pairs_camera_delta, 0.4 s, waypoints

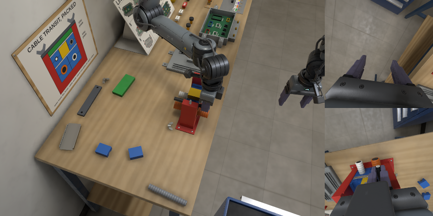R 163 -6 954, 0 58 81, -34 76 -55, 13. L 493 -22 966, 0 58 82, -99 -11 7, 70. Base. Camera 894, 0 -58 -81

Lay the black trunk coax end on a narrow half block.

R: position x=+0 y=+1 z=+2 rotation rx=+0.0 ry=+0.1 rz=+0.0 grip=-13 | L: position x=+0 y=+0 z=+0 | base forward=+0 left=+0 turn_left=+0.0
